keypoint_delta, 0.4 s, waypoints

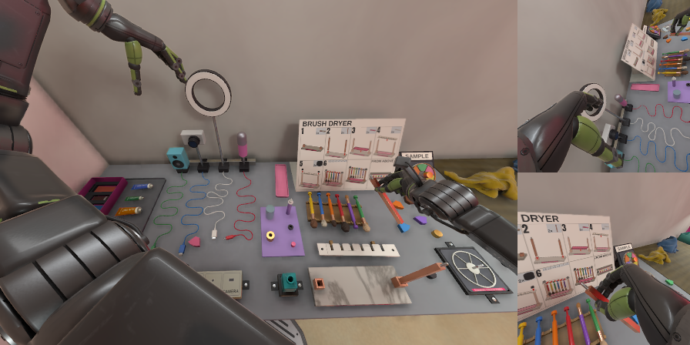R 404 448 359, -23 88 41, 74 -11 66, 8, tips 15 35 124, 24 58 125, 6 58 125, -10 40 63, -21 38 54. L -248 164 468, 1 100 0, -72 1 -69, 96, tips 15 12 123, 21 -106 124, 4 -106 125, -13 -107 122, -28 -104 102. Base. Head 29 46. Camera 638, 0 73 69, 100 0 0

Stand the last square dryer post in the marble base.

R436504428436458513414458509t502523491i498489496m500488495r500500500l500500500 L500500500
